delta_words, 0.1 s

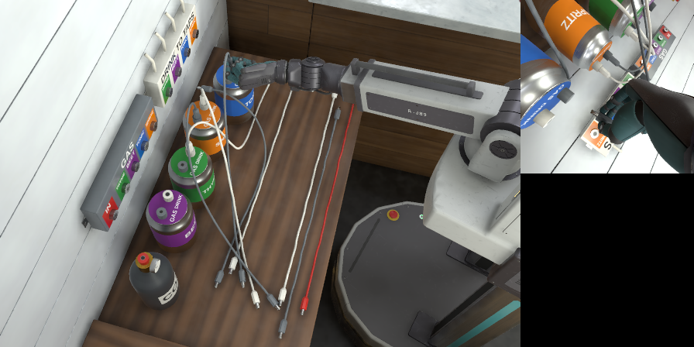R -77 1129 983, -70 6 71, -70 8 -71, 11, tips 14 33 122, 23 60 122, 6 59 123, -8 29 65, -17 31 57. Base. Camera 2155, 0 87 49, 100 0 0

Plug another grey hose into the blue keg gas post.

R left 4 down 13 away 5 tipnear 2 tipright 1 close 11t504522491i499490497m500488495r500500498l500500501 B500500500
